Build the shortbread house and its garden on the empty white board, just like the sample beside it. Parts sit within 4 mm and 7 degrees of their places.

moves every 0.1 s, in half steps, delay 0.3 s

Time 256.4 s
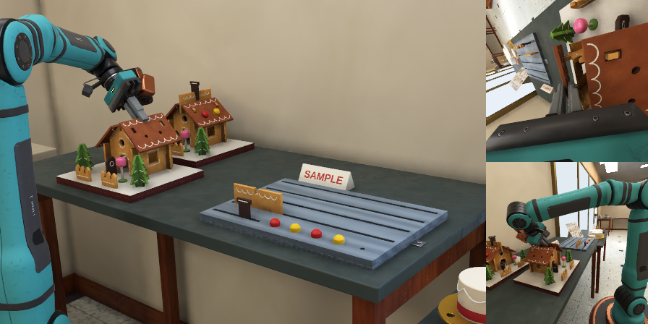C515 R433585652554570454447571546007

R496504501
hold
hold
hold
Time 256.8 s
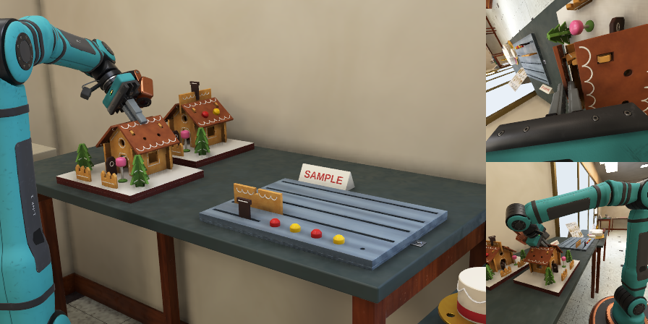C515 R431587653554570454447571546007

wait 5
R500498497500500500506
hold
hold
hold
hold
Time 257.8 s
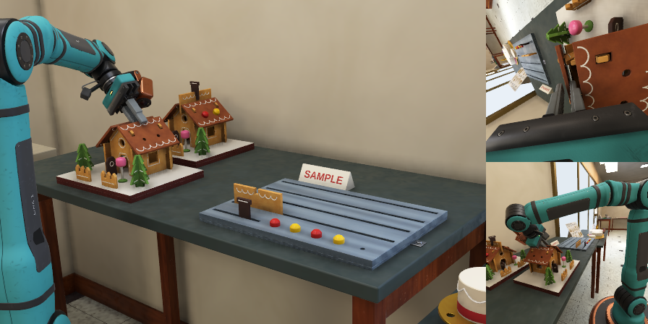C515 R431587653554570454447571546013

hold
R491486505
R482476513
R473466518
R472462519
R479462513
R490466501
